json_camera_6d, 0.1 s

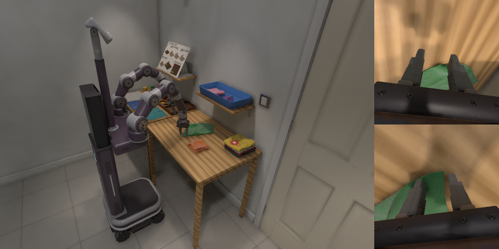R -28 75 1719, 4 85 53, -98 -7 19, 41. L -89 -120 1852, 22 81 55, 82 -45 35, 41. Base. Camera 951, 2 -86 -50
{"right": {"position": [-0.028, 0.075, 1.719], "rotation": [-0.201, 0.522, -0.829, -0.979, -0.072, 0.191], "gripper": 0.041}, "left": {"position": [-0.089, -0.120, 1.852], "rotation": [-0.527, -0.375, 0.763, 0.822, -0.454, 0.345], "gripper": 0.041}, "base": [0.000, 0.000, 0.000]}

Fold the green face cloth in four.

{"right": {"position": [-0.028, 0.078, 1.722], "rotation": [-0.206, 0.524, -0.827, -0.978, -0.076, 0.196], "gripper": 0.041}, "left": {"position": [-0.089, -0.120, 1.852], "rotation": [-0.527, -0.375, 0.763, 0.822, -0.454, 0.345], "gripper": 0.041}, "base": [0.000, 0.000, 0.000]}
